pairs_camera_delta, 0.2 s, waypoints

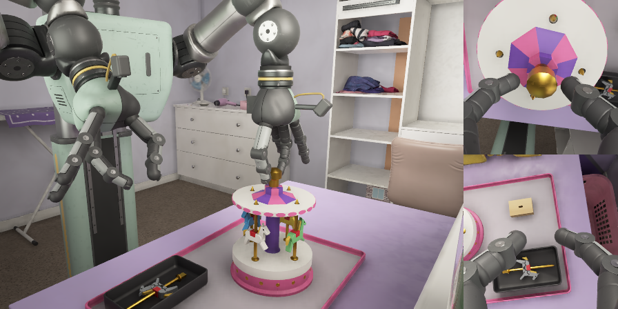R -128 26 459, 48 85 -24, -68 18 -71, 26, tips 0 -23 145, 23 100 131, 0 21 147, -23 99 132. L 75 28 607, 1 97 23, -56 19 -80, 38, tips 0 28 145, 23 -94 136, 0 -27 146, -23 -96 135. Camera 373, 0 -97 -23

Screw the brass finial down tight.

R: thumb thumb_x=+0 thumb_y=+0 thumb_z=+0 index index_x=+0 index_y=+3 index_z=-3 middle middle_x=+0 middle_y=+0 middle_z=+0 ring ring_x=+0 ring_y=+4 ring_z=-3 | L: position x=-1 y=+1 z=+0 rotation rx=-0.5 ry=-27.3 rz=-6.5 grip=+1 thumb thumb_x=+0 thumb_y=+1 thumb_z=+0 index index_x=+0 index_y=-8 index_z=-6 middle middle_x=+0 middle_y=+0 middle_z=+0 ring ring_x=+0 ring_y=-4 ring_z=-4
